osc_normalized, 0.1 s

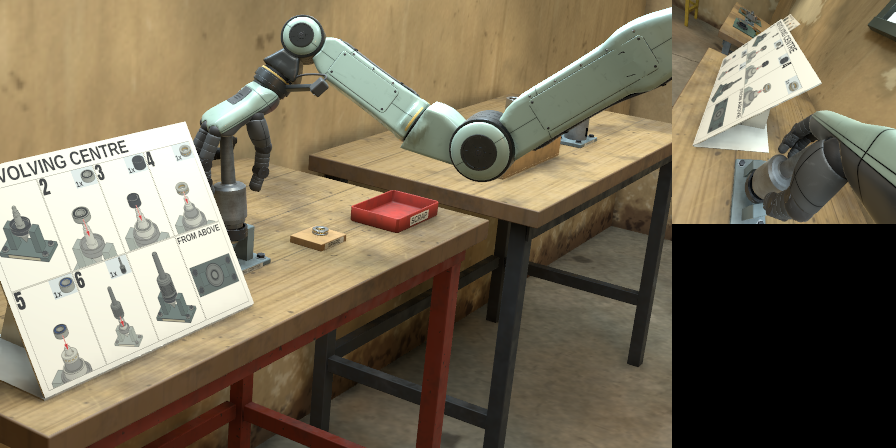R 779 90 971, 0 0 -100, 73 69 0, 63, tips 20 15 148, 30 98 150, 8 97 150, -13 48 80. Camera 74 1704 1500, 29 -90 -32, -94 -33 7

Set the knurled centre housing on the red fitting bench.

[-0.001, 0.003, -0.044, 0.000, 0.000, 0.000, 0.07, 0.000, 0.000, 0.000, 0.000, 0.000, 0.000, 0.000, 0.000, 0.000, 0.000, 0.000, 0.000]
